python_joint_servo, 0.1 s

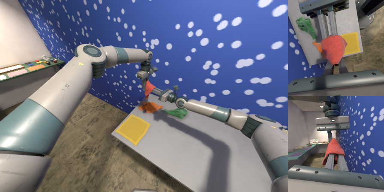R joints 63 39 -82 97 92 7 168, 747 -8 422, 58 82 0, 80 -56 -21, 12. L joints 103 2 -119 50 118 -78 96, 764 25 396, -1 0 -100, -81 58 1, 16. Torso joints 898. Base. Head 3 40. Camera 143 3 853, 76 4 -65, 5 -100 0
right.servo_j([1.105, 0.677, -1.437, 1.685, 1.610, 0.128, 2.938])
right.gripper.move(0.012)
left.servo_j([1.797, 0.036, -2.071, 0.880, 2.066, -1.361, 1.682])
left.gripper.move(0.016)
torso.move(0.898)
base.move(0.000, 0.000, 0.000)
head.move(0.052, 0.701)

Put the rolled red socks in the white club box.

right.servo_j([1.100, 0.693, -1.436, 1.704, 1.592, 0.130, 2.957])
right.gripper.move(0.014)
left.servo_j([1.796, 0.033, -2.070, 0.874, 2.066, -1.360, 1.683])
left.gripper.move(0.008)
head.move(0.051, 0.702)
